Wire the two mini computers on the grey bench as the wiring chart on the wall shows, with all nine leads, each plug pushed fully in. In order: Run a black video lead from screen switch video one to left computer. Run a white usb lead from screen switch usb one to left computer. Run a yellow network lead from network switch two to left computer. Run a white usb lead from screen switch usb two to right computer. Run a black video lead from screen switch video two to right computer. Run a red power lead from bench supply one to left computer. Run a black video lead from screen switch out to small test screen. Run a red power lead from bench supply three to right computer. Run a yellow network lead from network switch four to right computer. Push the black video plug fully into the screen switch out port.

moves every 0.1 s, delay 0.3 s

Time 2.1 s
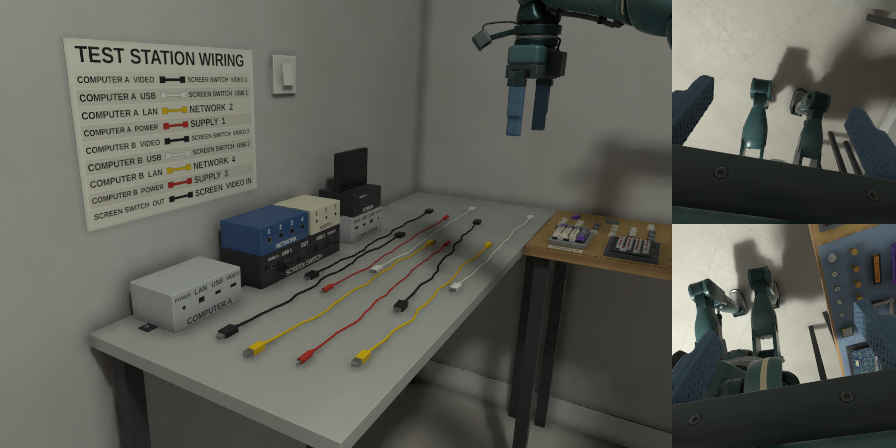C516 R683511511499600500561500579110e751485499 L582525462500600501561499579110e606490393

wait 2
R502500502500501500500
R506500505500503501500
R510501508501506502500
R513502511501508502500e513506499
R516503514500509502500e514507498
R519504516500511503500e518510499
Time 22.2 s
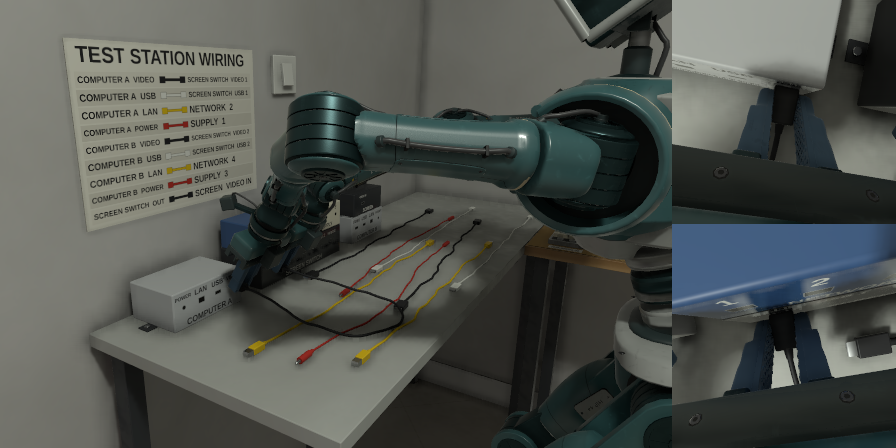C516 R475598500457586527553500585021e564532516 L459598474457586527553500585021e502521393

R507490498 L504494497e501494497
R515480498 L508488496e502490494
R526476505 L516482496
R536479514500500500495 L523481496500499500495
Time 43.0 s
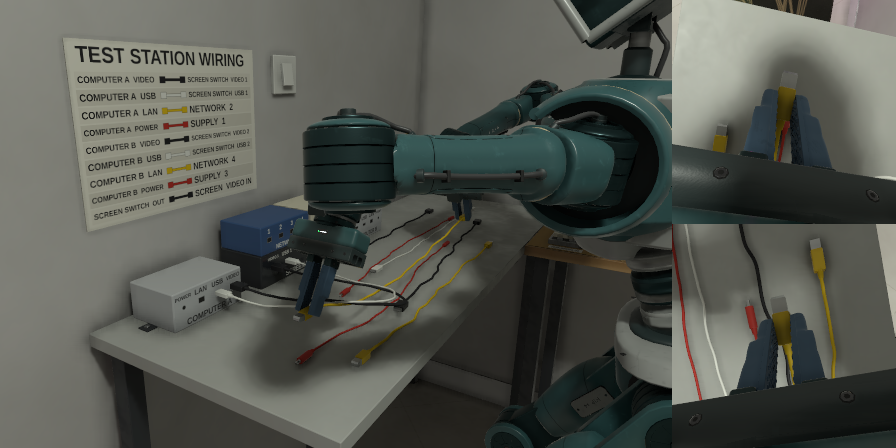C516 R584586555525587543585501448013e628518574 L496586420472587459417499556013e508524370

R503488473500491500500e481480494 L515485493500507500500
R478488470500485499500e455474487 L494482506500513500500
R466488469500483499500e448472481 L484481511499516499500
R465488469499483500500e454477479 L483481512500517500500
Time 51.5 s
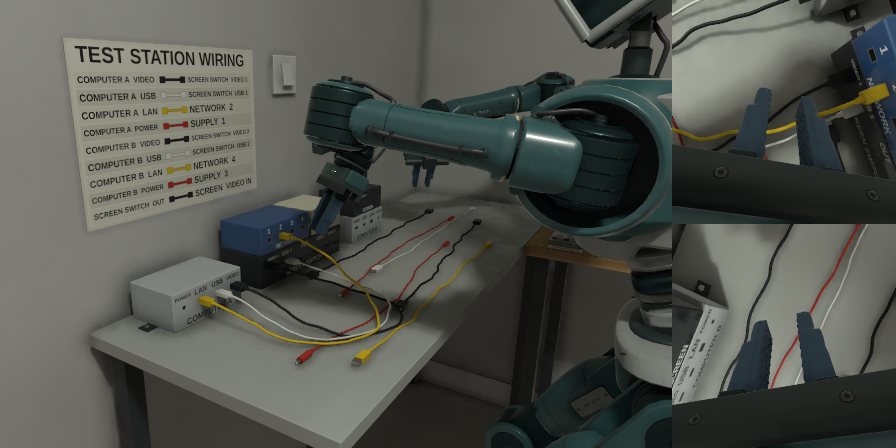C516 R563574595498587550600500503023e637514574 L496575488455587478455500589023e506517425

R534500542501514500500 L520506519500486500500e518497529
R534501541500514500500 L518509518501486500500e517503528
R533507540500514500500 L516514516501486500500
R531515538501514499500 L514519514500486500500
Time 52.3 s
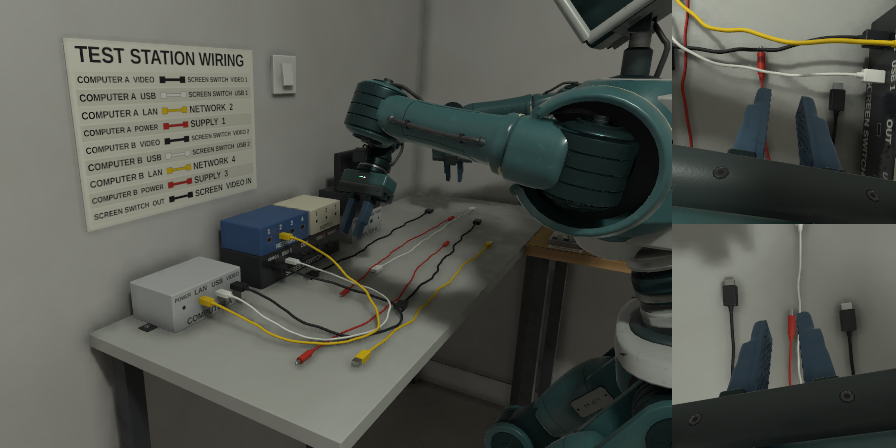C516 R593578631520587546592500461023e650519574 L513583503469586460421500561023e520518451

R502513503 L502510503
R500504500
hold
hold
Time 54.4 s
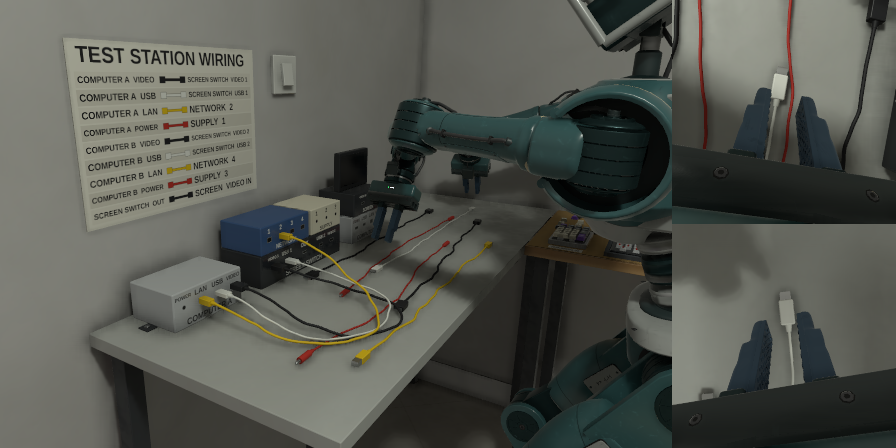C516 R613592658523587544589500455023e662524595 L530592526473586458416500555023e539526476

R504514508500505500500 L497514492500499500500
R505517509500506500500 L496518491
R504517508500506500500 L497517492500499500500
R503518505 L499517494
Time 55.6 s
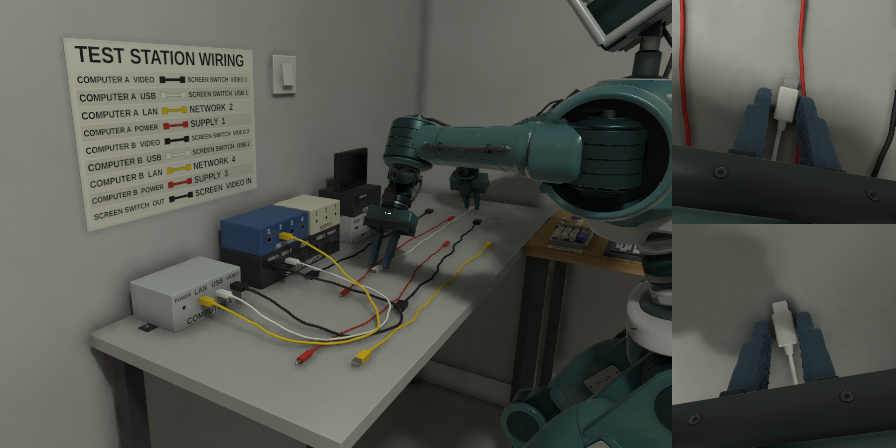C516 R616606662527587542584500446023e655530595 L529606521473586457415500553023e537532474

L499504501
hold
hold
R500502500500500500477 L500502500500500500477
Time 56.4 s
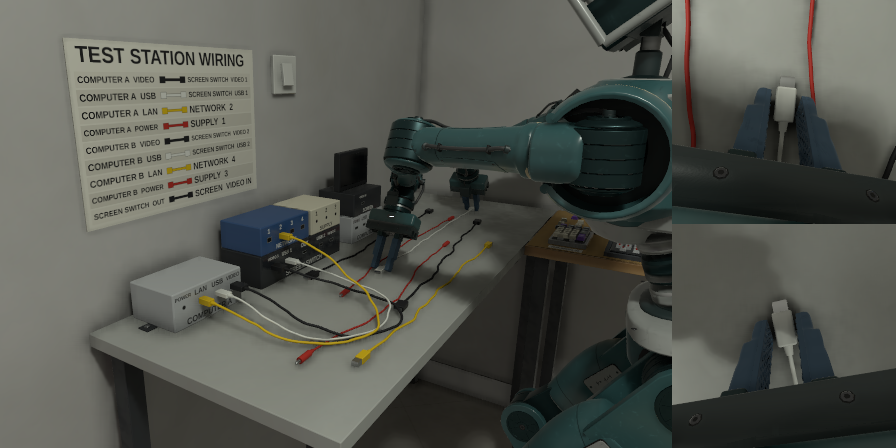C516 R615607662526587543584501446017e655530595 L530607520473586457415500553019e537533474

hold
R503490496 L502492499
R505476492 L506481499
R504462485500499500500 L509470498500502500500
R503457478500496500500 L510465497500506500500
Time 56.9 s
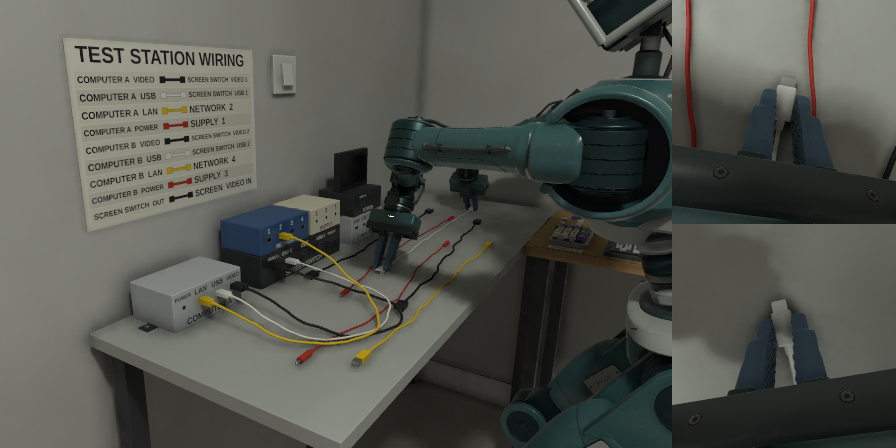C516 R615607662526586543584501446015e654530595 L530607520473586457415500553015e537533474

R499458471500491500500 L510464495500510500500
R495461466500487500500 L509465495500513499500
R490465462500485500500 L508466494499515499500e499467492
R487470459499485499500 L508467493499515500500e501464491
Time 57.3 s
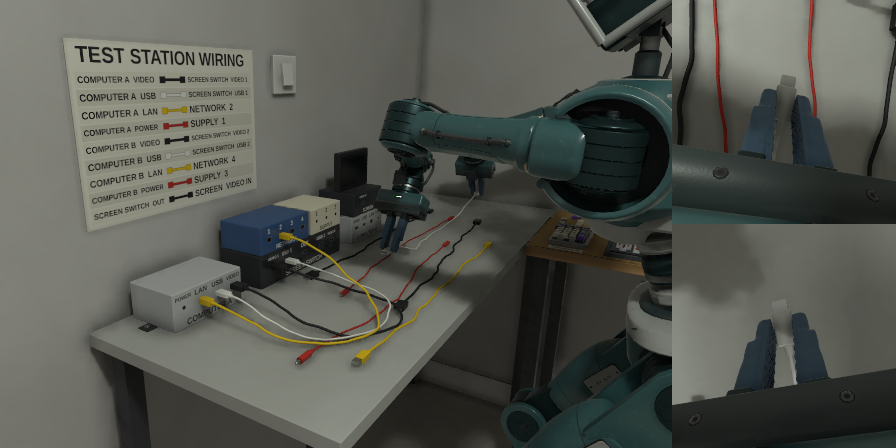C516 R617590654524587544587501451016e665525594 L534593519470586460419499559015e535525472

R486473458499485499500 L508467492500514500500e499470488
R485474456500485500500 L507468492500514499500e498474486
R484474455500484500500 L507467491499515500500e503468486
R484475456499484499500 L507467490499515500500e505467485
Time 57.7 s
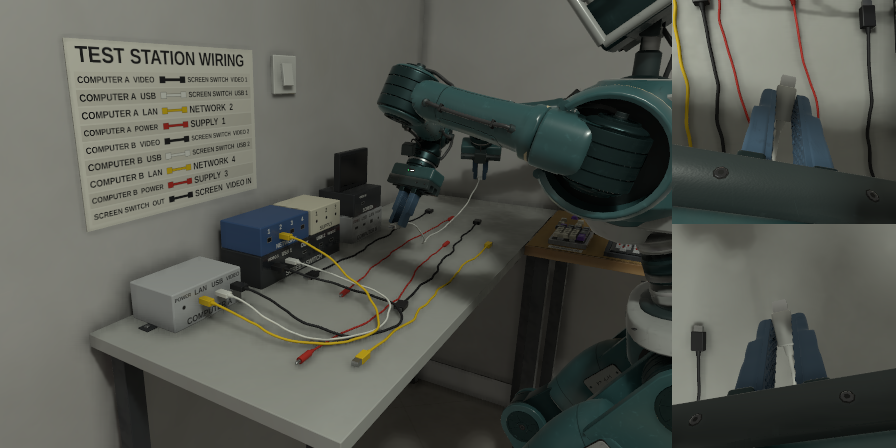C516 R612576636514587548596500471015e677523592 L538578516462586467435500576015e534511467

R484475456499485499500 L507468490500514500500e502473482
R483474455500485500500 L507468490500514499500
R483474455500484500500 L506467490500515500500
R484475456499484500500e489485501 L503468492499515500500
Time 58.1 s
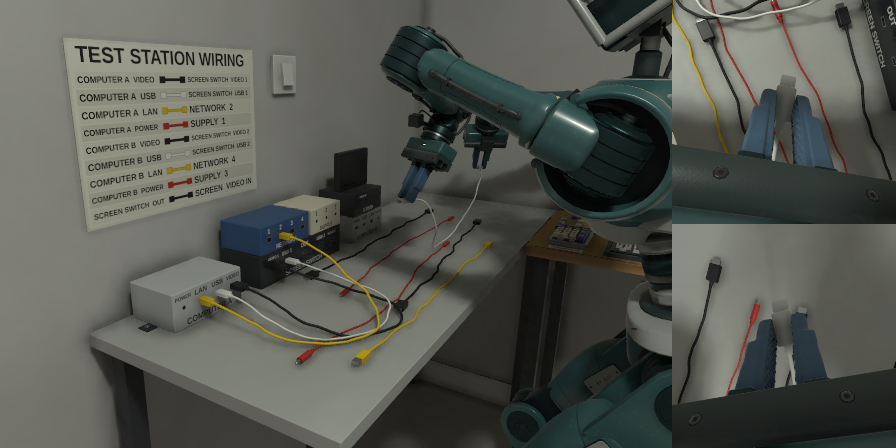C516 R606564617502586550600500495015e679522591 L541564512455586477454500589015e534498460

R483475456499484500500e486479500 L495471496499514500500
R482475455499484500500e482479500 L486478501500514499500
R480477456500484499500 L479494507500515500500
R476481458500484499500 L474509512500515500500
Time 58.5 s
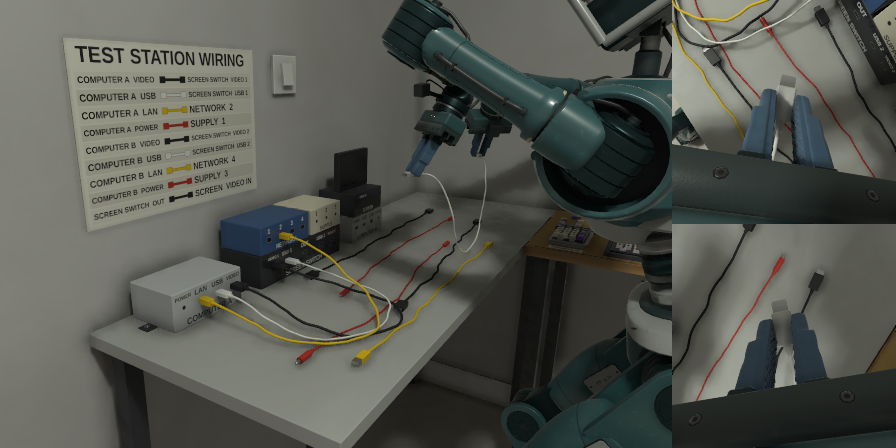C516 R599554600492586550599500516015e676517591 L543551508451586486473500596015e534489451

R466491463499484500500 L473517514500515500500
R458501470499484500500 L474519514500515500500
R453512481499484500500e464491498 L475520515500515500500
R451522491499484501500e468499499 L476521515500515500500e488520494
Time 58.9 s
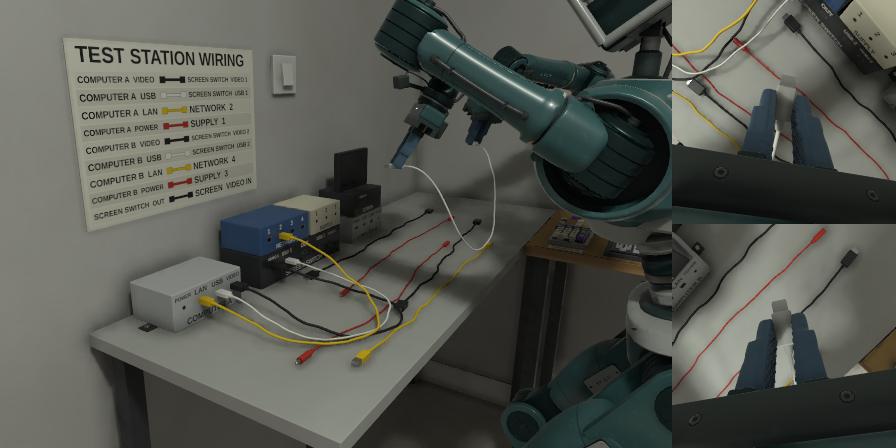C516 R588543578479586546591500542015e666507591 L533548512450587499498500600015e531490445

R452527498500484501500 L477522514501515500500
R453529501500484501500 L477523513501515500500
R455530503500484501500 L478524512500515500500
R457533505500484501500 L480525512500515500500
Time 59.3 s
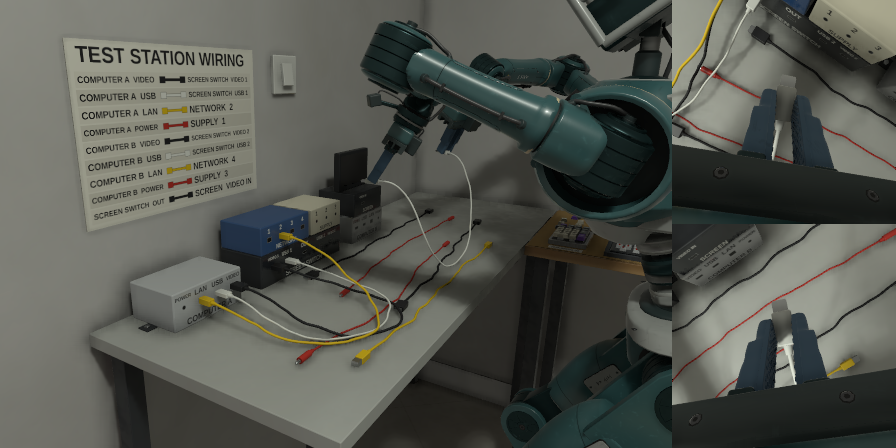C516 R568550571469587539578500563015e650503590 L522557518451587510521501598015e526498443

R460537507500485501500 L481526512500515500500
R464540508500487501500 L481528511501514500500
R469542510500492500500e478518497 L481530511501509500500
R473542512e479516496 L481532511
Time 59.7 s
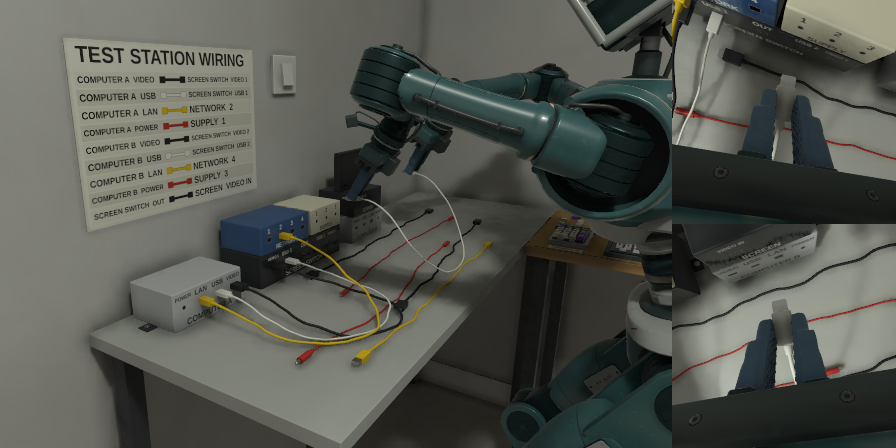C516 R548564573460587531561500579015e638509591 L512568524455587521543501590015e522506440

R480534511 L486527509500501500500
R488525508 L492518506
R495513504500500501500 L496509503
R499504502
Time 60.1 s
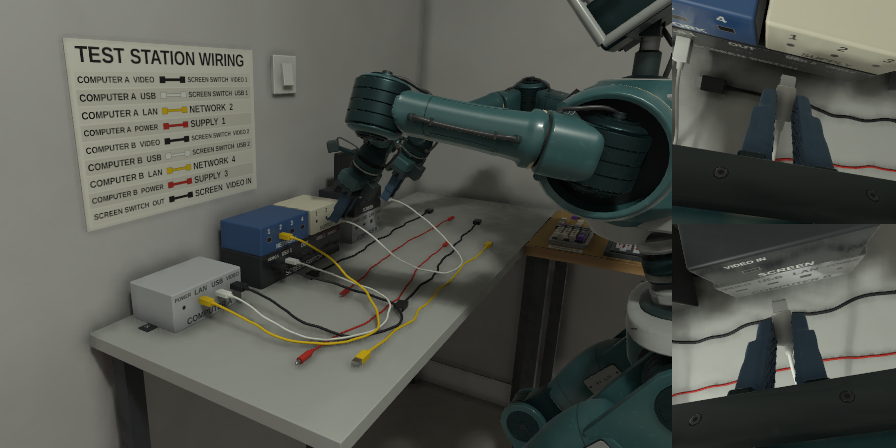C516 R536579576458587527553500585015e628516589 L505580528457587526553500585015e520515441

hold
hold
R498510498500500499500 L502510502
R497520496499500498500 L505520505500500501500
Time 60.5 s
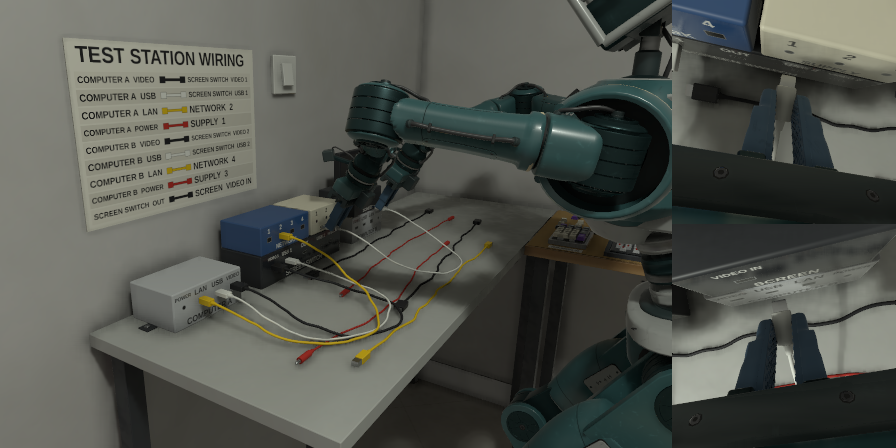C516 R533586579457586527553500585015e625520589 L502585530457586527553500585015e520518443

R495524496499500497500 L505524506501501501500
R495521497499499498500 L503522506501501501500
R495516499499499499500 L499517505
R495511502499500499500 L497511505
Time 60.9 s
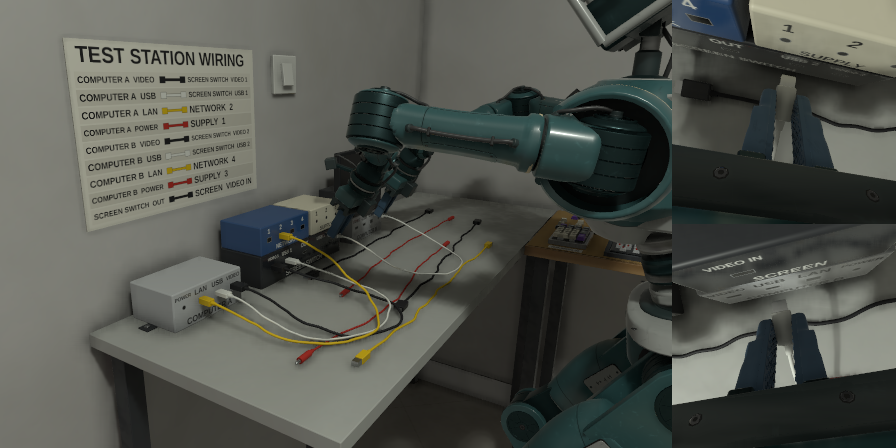C516 R532592578459587526553500585015e623522588 L504591532457586527553501585015e520520445

R493505503 L494505505
R492501504 L493502504
R493500505 L493500504
R494500504 L493499505
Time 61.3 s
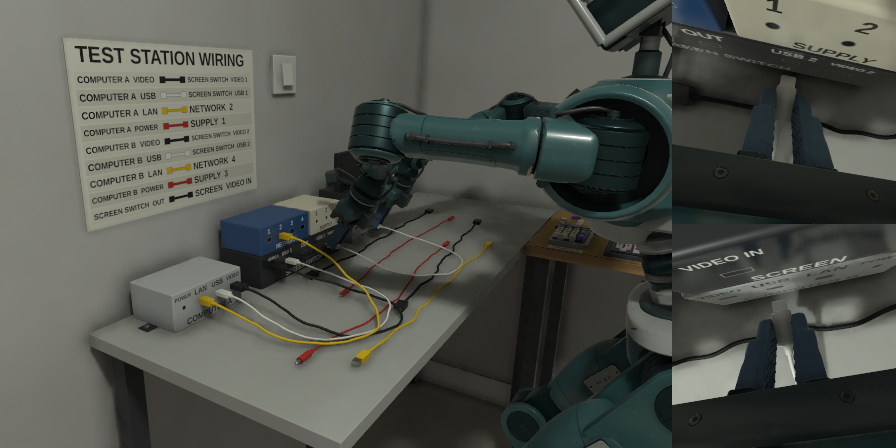C516 R530598578461589524552500585015e619526587 L503597534456586527554500584015e521525448

R493499504 L493499505
R491499506 L492499505
R489498507 L489498506
R488498508 L488498507
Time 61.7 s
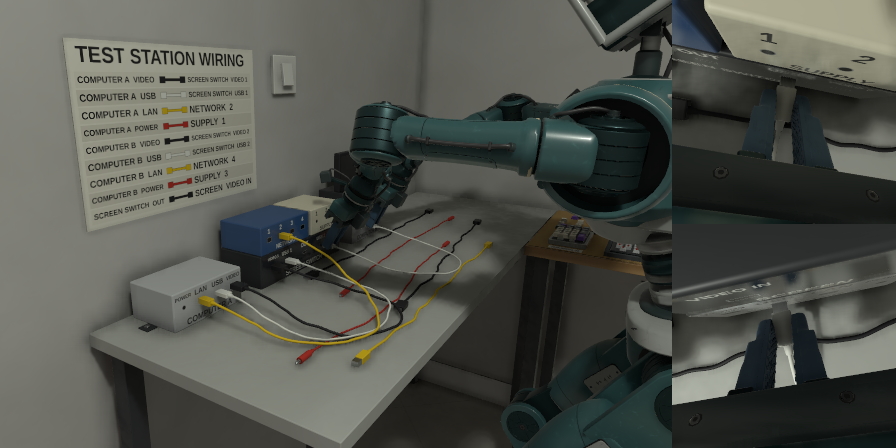C516 R527598579461589524552500585015e617526585 L500598536457586527554500584015e521526450

L489498507
L493498505
R496499503 L497499502
R500500501 L501500499
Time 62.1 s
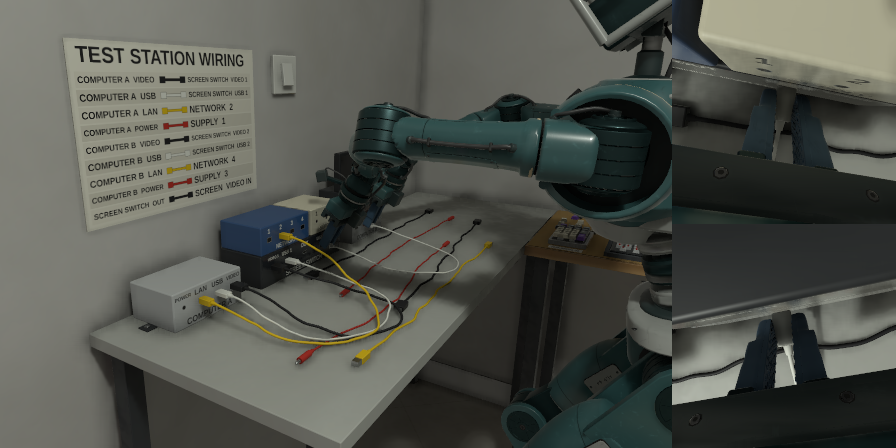C516 R526598580463590523552500585015e615527584 L499598537458587526554501584015e522527451

R501500500 L502500499
hold
hold
R501500500500500500510 L501499499500500500510
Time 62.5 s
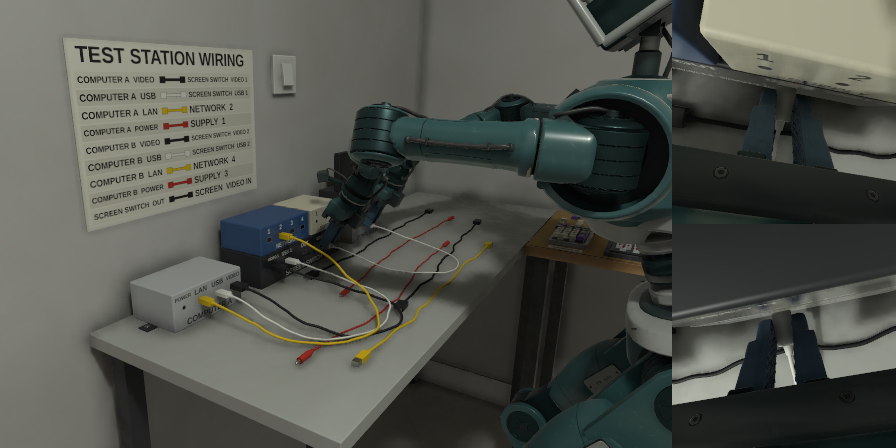C516 R526598580462589524552500585015e616527585 L499598537457586527554500584015e522526450

hold
hold
R500500500
R500498500 L500499499
R505490498 L503493497
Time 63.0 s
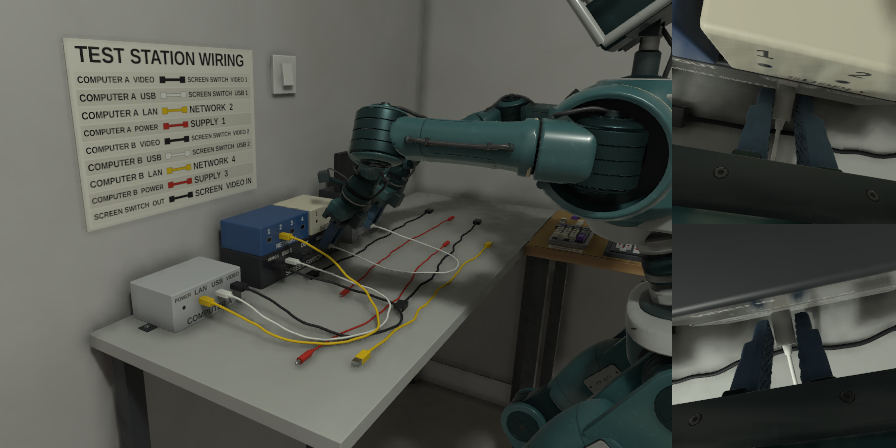C516 R526598580461589524553500585025e616527585 L499598536456585528554500584024e522526450

R512481498 L507487495500499500500
R521477506500503500500 L507487494501494500500
R526479515500508500503 L505490494501489500510
R525487520500512500500 L503491495501488500500
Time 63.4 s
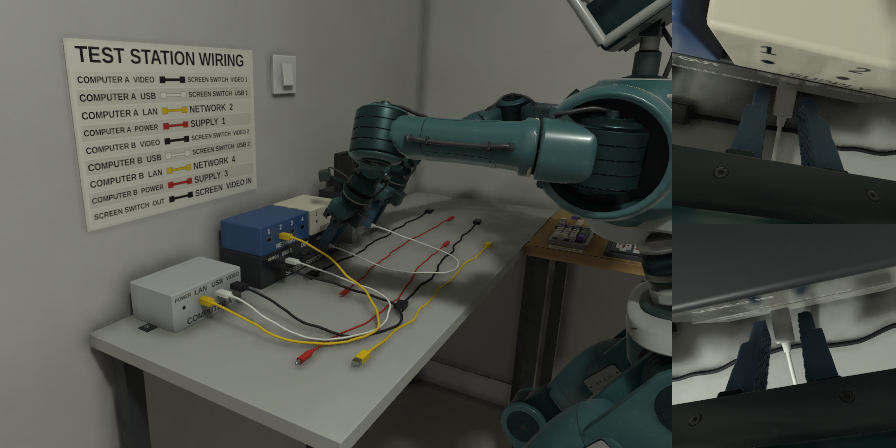C516 R526597580461589524553500585025e618526586 L499597536456586528554500584025e521525449

R521494523501516500500e515493505 L503492494501488500500
R519499525501517500500e510495503 L502494492501487500500
R519501526501517500500 L500494491501487500500
R519501526501517500500 L499495491501487500500
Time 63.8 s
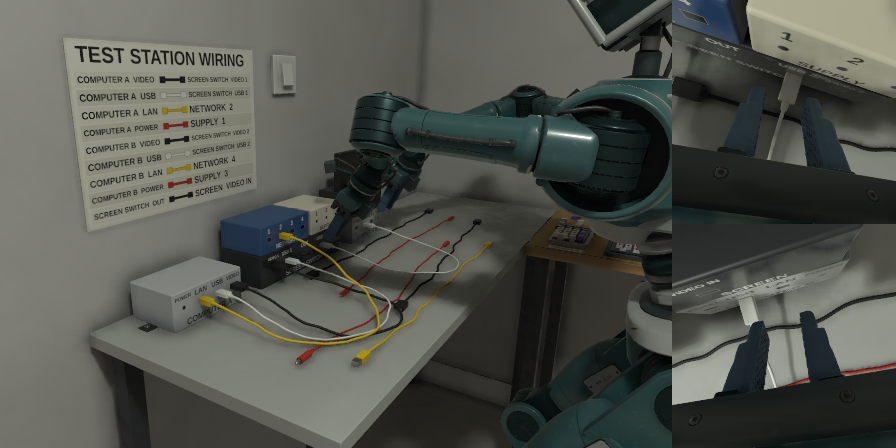C516 R537588585463589528561500579028e627521590 L502591533453585523542499591035e521522449

R518501526500518500500 L499497490501487500500
R517501526500518500500 L498498489501487500500
R517501527501517499500 L497499489501487500500
R516501527501517500500 L496500490501487500500
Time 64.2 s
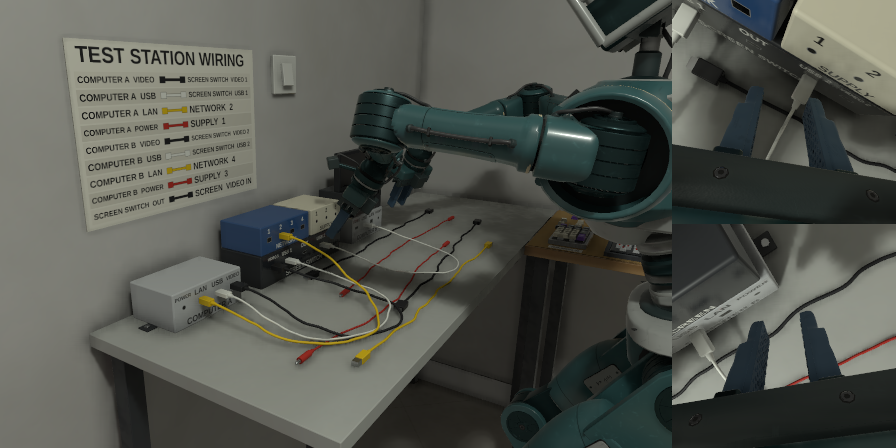C516 R546588596472588538580499560028e632520591 L502588529449585514523497597035e522521449

R515501528501517500500 L496501490501487500500
R515501528501517500500 L496502490501487500500
R514501528500517500500 L496502490501488500500
R515501528500517500500 L496503490501488500500
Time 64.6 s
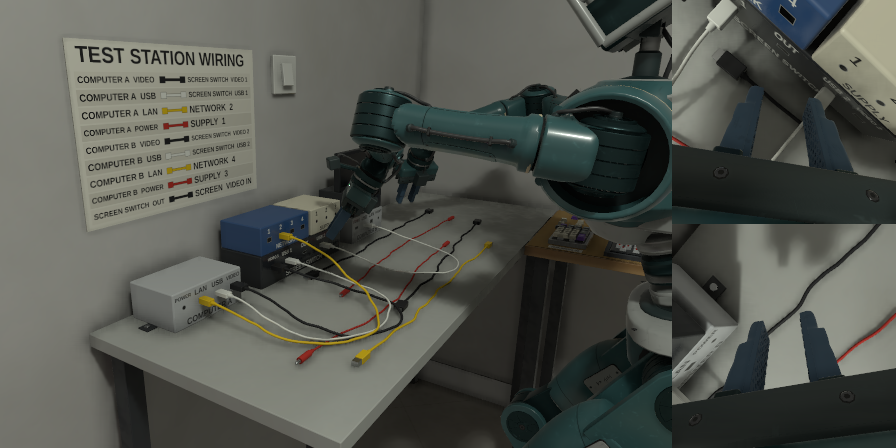C516 R553588608483588545593499536028e635521592 L501588524447585505503495600035e522521450

R515501528501517500500 L495503490501487500500
R515501528501518500500 L495503491501487500500
R515501527501518500500 L496504491501487500500
R516501527501517500500 L497505491501487500500
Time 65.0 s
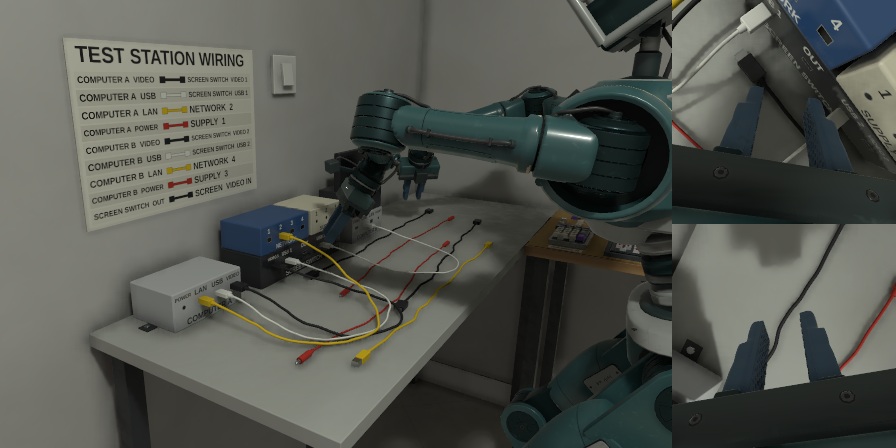C516 R560588621495588548599499511028e635522592 L499589520447585497484494598035e522522450

R517502527501517500500 L496506491502487500500
R517504526501517500500 L496506492502487500500
R516506525501517500500 L496506492501488500500
R515509525501517500500 L496507493501488500500
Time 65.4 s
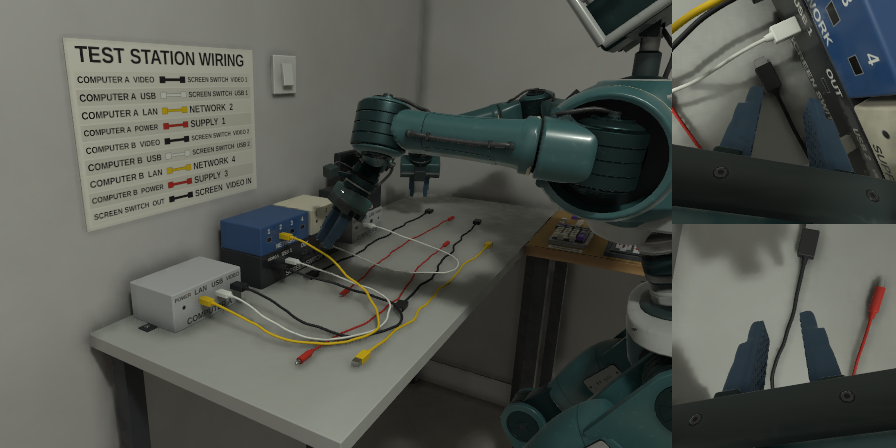C516 R567589633509587548599499484028e634524592 L497591516449585488464492593035e522523450

R514513523500516500500 L497508494501488500500
R512515519500510500500 L497509495501491500500
R508515514 L497508495500496500500
R504509507 L498505496500499500500
